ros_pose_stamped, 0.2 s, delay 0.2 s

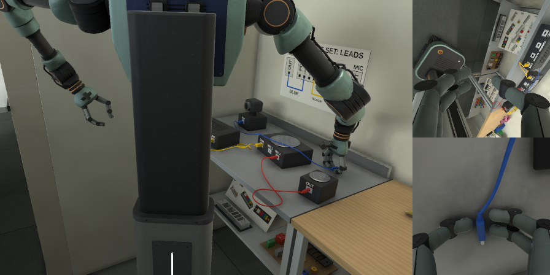R 348 -594 3, 5 2 -100, 97 23 6, 21, tips 0 -20 130, 12 18 131, -12 18 131. L 375 346 178, 13 -57 -81, 59 -62 52, 30, tips 0 24 146, 12 -23 147, -12 -23 147. Base. Camera -798 -96 608, 92 2 -39, 4 -100 3
right_pose: {position: {x: 0.3479, y: -0.5943, z: 0.0026}, orientation: {x: 0.619, y: 0.785, z: 0.024, w: 0.015}}
right_gripper: {position: 0.0210}
right_thumb: {thumb_x: 0.0000, thumb_y: -0.0199, thumb_z: 0.1303}
right_index: {index_x: 0.0115, index_y: 0.0182, index_z: 0.1307}
right_middle: {middle_x: -0.0115, middle_y: 0.0182, middle_z: 0.1309}
left_pose: {position: {x: 0.3745, y: 0.3459, z: 0.1781}, orientation: {x: 0.899, y: 0.315, z: -0.035, w: 0.303}}
left_gripper: {position: 0.0296}
left_thumb: {thumb_x: 0.0000, thumb_y: 0.0239, thumb_z: 0.1456}
left_index: {index_x: 0.0115, index_y: -0.0228, index_z: 0.1468}
left_middle: {middle_x: -0.0115, middle_y: -0.0228, middle_z: 0.1468}
base: {forward: 0.0000, left: 0.0000, turn_left: 0.000}

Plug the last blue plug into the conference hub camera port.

right_pose: {position: {x: 0.3504, y: -0.5949, z: 0.0246}, orientation: {x: 0.616, y: 0.788, z: -0.009, w: -0.006}}
right_thumb: {thumb_x: 0.0000, thumb_y: -0.0193, thumb_z: 0.1294}
right_index: {index_x: 0.0115, index_y: 0.0183, index_z: 0.1307}
right_middle: {middle_x: -0.0115, middle_y: 0.0190, middle_z: 0.1309}
left_pose: {position: {x: 0.3743, y: 0.3458, z: 0.1783}, orientation: {x: 0.899, y: 0.314, z: -0.035, w: 0.303}}
left_gripper: {position: 0.0302}
left_thumb: {thumb_x: 0.0000, thumb_y: 0.0244, thumb_z: 0.1460}
left_index: {index_x: 0.0115, index_y: -0.0231, index_z: 0.1469}
left_middle: {middle_x: -0.0115, middle_y: -0.0231, middle_z: 0.1469}
base: {forward: 0.0001, left: 0.0001, turn_left: -0.001}
